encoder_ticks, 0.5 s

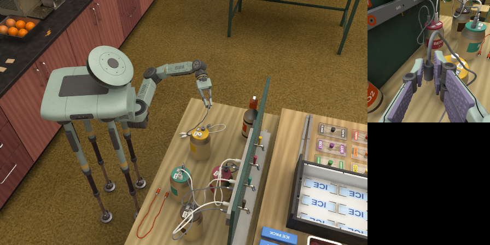R joints -81 92 63 106 29 71 53, 651 11 328, 15 -90 -41, -99 -14 -5, 15. Torso joints 539. Base. Camera 504 -1463 1822, 0 67 -75, 100 -4 -4
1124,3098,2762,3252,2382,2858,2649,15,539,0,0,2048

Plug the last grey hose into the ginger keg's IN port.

968,2979,2856,3592,2461,2440,2542,0,540,0,0,2048
